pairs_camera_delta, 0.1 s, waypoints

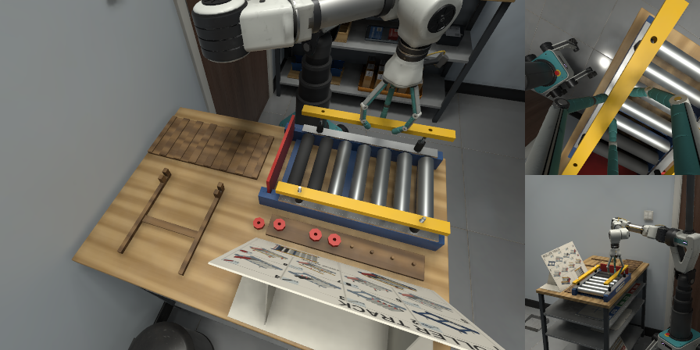R 319 -140 737, 8 53 84, -32 81 -48, 48, tips 0 -16 202, 33 19 199, -32 19 199. Base. Camera 683, -7 -57 -82

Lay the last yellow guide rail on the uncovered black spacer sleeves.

position x=+1 y=+5 z=+14 rotation rx=+0.4 ry=+0.0 rz=-0.1 grip=-14 thumb thumb_x=+0 thumb_y=+19 thumb_z=-6 index index_x=-6 index_y=-14 index_z=-2 middle middle_x=+6 middle_y=-14 middle_z=-2 | base forward=+0 left=+0 turn_left=+0.0
